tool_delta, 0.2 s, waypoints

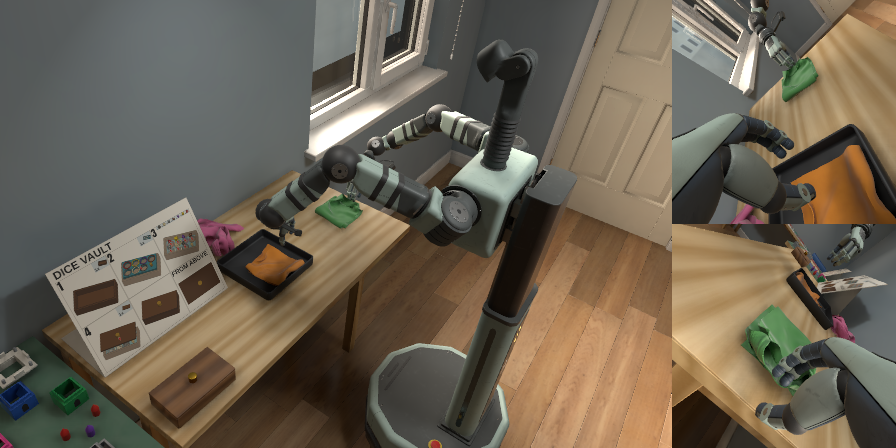R 164 1169 1658, -8 99 -13, -61 -15 -77, 29, tips 12 18 104, 20 60 105, 5 60 105, -8 34 56. L -70 1050 1261, 2 100 8, -27 8 -96, 40, tips 13 -13 105, 20 -66 105, 5 -66 106, -8 -34 55. Base. Camera 1194, 5 62 79, 100 -8 0

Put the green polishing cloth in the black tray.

R503481487498500500501t500499500i500500500m500500500r500500500 L506447504499500508499t500500500i500500500m500500500r500500499 B500500500
